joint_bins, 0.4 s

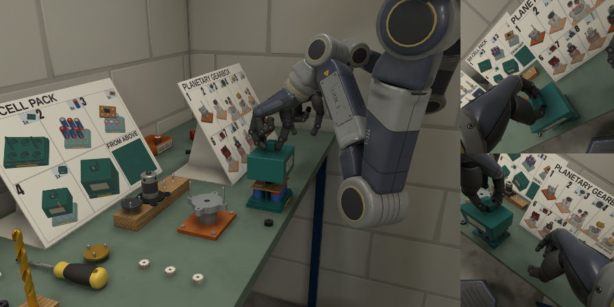R joints 62 42 -91 123 40 -75 33, 390 -73 132, -10 22 -97, 92 40 -1, 21, tips 15 22 124, 15 72 125, 7 43 74, -10 40 66, -21 39 60. L joints -3 10 -29 128 -22 -108 34, 383 111 147, 0 0 -100, -97 -22 0, 17, tips 15 -31 124, 23 -63 125, 6 -63 125, -10 -43 56, -22 -42 51. Torso joints 650. Base. Camera -47 860 439, 56 -76 -34, -81 -59 -1

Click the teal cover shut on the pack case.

128 128 128 128 128 128 128 56 128 128 128 128 128 128 128 128 128 128 128 128 128 128 128 128 124 128 127 127 133 129 6 128 128 128 128 128 128 128 128 128 128 128 128 128 128 128 128 128 128 128
